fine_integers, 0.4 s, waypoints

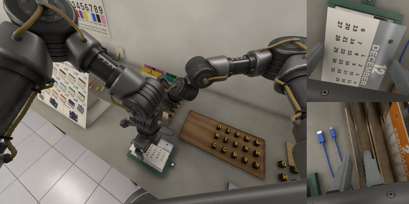R 519 -66 97, 38 43 -82, 77 -64 2, 20. L 331 -13 73, 0 0 -100, 81 -59 0, 104. Base. Head -6 50. Camera 127 -9 584, 64 -7 -76, -11 -99 0
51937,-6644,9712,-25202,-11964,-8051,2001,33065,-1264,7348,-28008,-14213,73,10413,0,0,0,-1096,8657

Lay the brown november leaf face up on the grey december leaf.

51886,-6608,9354,-25199,-11971,-8066,264,33078,-1286,5882,-28031,-14220,58,9807,-13,-1,1,-1107,8655
